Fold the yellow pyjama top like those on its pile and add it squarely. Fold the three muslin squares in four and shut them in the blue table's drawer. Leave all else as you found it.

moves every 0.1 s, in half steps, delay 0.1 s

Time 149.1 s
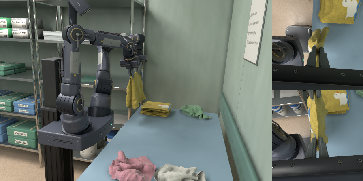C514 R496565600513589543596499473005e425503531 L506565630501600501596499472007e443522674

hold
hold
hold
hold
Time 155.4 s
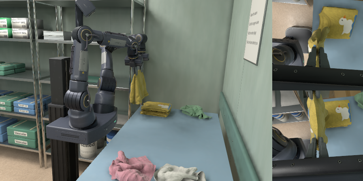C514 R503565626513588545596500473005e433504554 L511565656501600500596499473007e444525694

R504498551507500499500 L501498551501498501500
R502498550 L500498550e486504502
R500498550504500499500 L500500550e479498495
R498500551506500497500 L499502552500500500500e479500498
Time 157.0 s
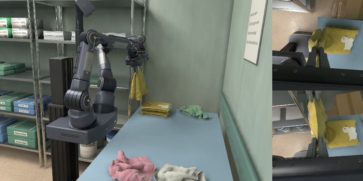C514 R503566652514584553596500474005e437508568 L511567682500600500596500473007e436527694

hold
hold
hold
hold
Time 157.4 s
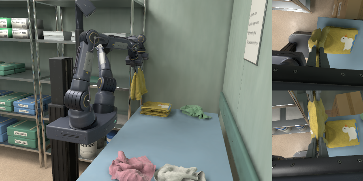C514 R503566652514584553596500474005e437508568 L511566681500600500596500473007e436527694

hold
hold
hold
hold
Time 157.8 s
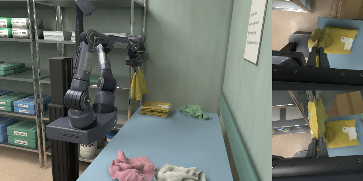C514 R503566652514584553596500474005e437508568 L511566681500600500596500473007e436527694

hold
Le496492490
Le491478476
Le489472464
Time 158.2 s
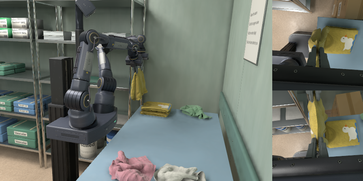C514 R503566652514584553596500474005e437508568 L511566682500600500596500473007e436526693

Le492472461
Le493474463
Le493474463
Le496476466
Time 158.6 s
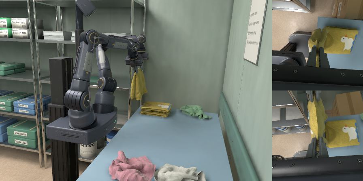C514 R503566652514584553596500474005e437508568 L511566681500600500596500473007e434520685

R496502498 L496502498e494484473
R490512501 L489512502e489496488
R484524504 L483524505
R483534505 L481534506
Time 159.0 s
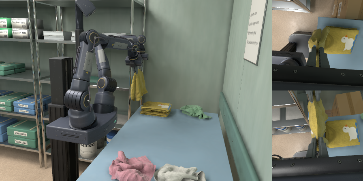C514 R502568652514584553596500473005e437508568 L510568682500600500596500473007e432517680

R487538504e492504512 L484538504
R493536501500502500500e498504513 L494534500
R504530496501502501500e510504507 L506530497500500503500
R523528490503500503500 L522526491501500504500
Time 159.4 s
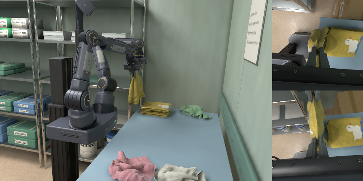C514 R499575653515584553596500473005e435508570 L508576683500600500596500473007e429518681

R537522487504500504500 L536522486503500506500
R542518486505500506500 L543518485503500506500
R540512485505500506500 L542514486503500506500
R539510486503498506500 L539510486503498506500
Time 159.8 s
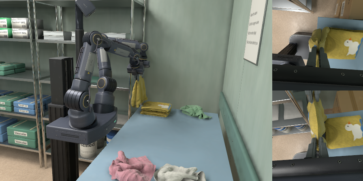C514 R507581651512583555596504472005e442510570 L515581681496600501596504473007e439513677

R539508486503500506500 L539508486503498506500
R539508486504500507500 L539506486501500507500
R539508486504500507500 L539506486503500506500
R539508486504500504500 L539508486503500506500
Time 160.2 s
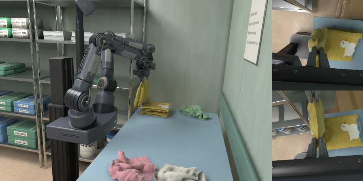C514 R515583649508582556596510473005e451512570 L524583678491600502596510473007e453509669

R537510487503500506500 L537510487503500506500
R533512489504500507500e535518506 L533514489501500507500
R532516487505500509500e537520507 L532516490502500509500
R532520487505500509500e538522503 L530520488502500509500
